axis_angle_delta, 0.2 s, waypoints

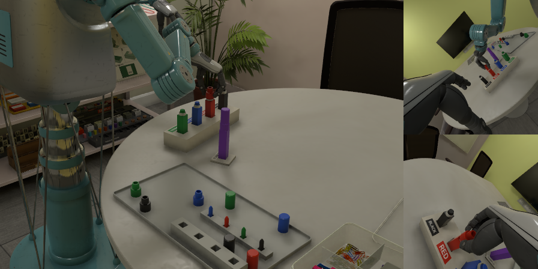R 389 -297 129, 3 0 -100, 53 -85 2, 23, tips 16 27 125, 21 65 126, 4 65 125. L 479 -11 234, 1 -26 -97, -4 97 -26, 96, tips 15 12 123, 21 -106 124, 4 -106 125. Base. Camera -721 -1360 747, 64 63 -45, 71 -70 2

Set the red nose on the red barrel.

right position: 0.0 0.0 -0.1; rotation: 0.00 0.00 1.00 6.8; gripper: 2.5; thumb: 0.0 0.0 0.0; index: 0.0 0.2 0.0; middle: 0.0 0.2 0.0
left position: 0.0 0.0 0.0
base: 0.0 0.0 0.0
